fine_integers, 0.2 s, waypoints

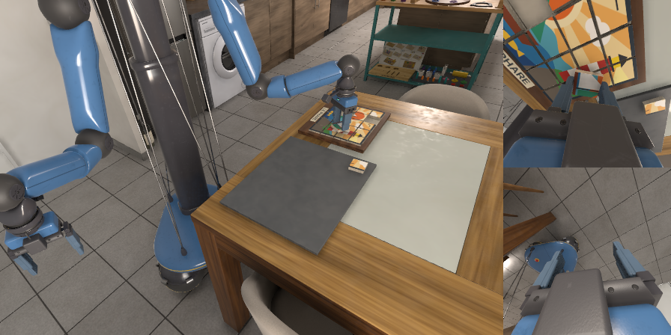R 445 -457 855, 0 0 -100, 0 -100 0, 94. L 346 534 819, 0 -1 -100, 99 -16 1, 49. Base. Camera 1068 -208 1452, -69 33 -64, 49 87 -8
44539,-45734,85456,-31407,0,3,9400,34585,53422,81948,23842,20315,-41,4932,0,0,0

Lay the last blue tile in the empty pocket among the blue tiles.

44538,-45715,85467,-31416,0,4,9400,30902,58435,81975,21309,23115,55,4546,1,0,-2
